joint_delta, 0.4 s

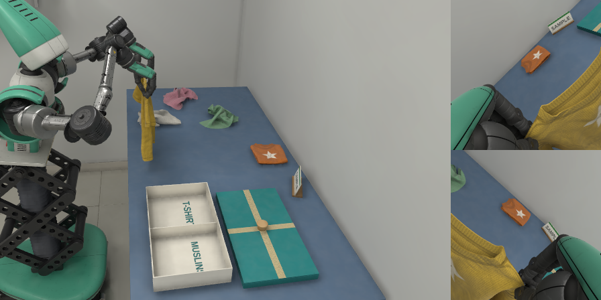R joints 107 40 -61 115 75 -103 62, 457 -82 366, 2 0 -100, 99 12 2, 0, tips 15 42 124, 22 53 126, 7 45 122, -13 47 122, -27 49 109. L joints 102 45 -57 116 75 -102 55, 460 111 361, 1 0 -100, -99 16 -1, 0, tips 15 -40 125, 22 -51 126, 5 -48 126, -12 -47 122, -28 -49 109. Torso joints 230. Base. Camera 428 -1508 990, 21 83 -52, 98 -20 7

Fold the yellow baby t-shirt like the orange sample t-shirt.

R500514468509517524513500t506540475i496472486m498494496r500500500l500500500 L479509493505508505502500t506458476i497525487m501513493r500500500l500500500 B500500500
